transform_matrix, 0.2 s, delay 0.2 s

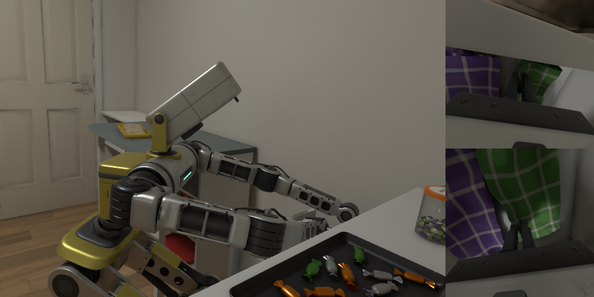R 526 -22 544, 17 -15 -98, 75 -62 22, 10. L 646 121 543, 17 -14 -97, 75 -62 23, 10. Base. Camera 342 -814 1142, -15 96 -23, 98 18 7
right matrix: 0.635 0.754 0.168 0.526 0.773 -0.618 -0.146 -0.022 -0.006 0.222 -0.975 0.544; gripper: 0.010
left matrix: 0.640 0.749 0.173 0.646 0.768 -0.624 -0.145 0.121 -0.001 0.225 -0.974 0.543; gripper: 0.010
base: 0.000 0.000 0.000

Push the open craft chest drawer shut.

right matrix: 0.635 0.770 0.060 0.521 0.772 -0.633 -0.053 -0.018 -0.003 0.080 -0.997 0.546; gripper: 0.028
left matrix: 0.640 0.762 0.096 0.641 0.768 -0.636 -0.077 0.124 0.002 0.123 -0.992 0.544; gripper: 0.028
